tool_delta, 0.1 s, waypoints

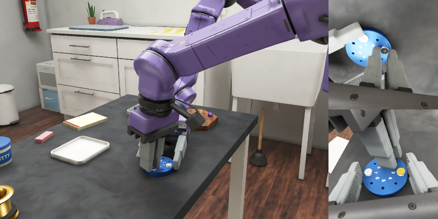R -17 326 605, -24 39 -89, -96 0 26, 69. L -34 322 587, -12 99 12, -70 0 -71, 12. Camera 348, 0 33 94, 100 1 0

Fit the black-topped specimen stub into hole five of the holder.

R500500500501500500495 L498499491500500500497
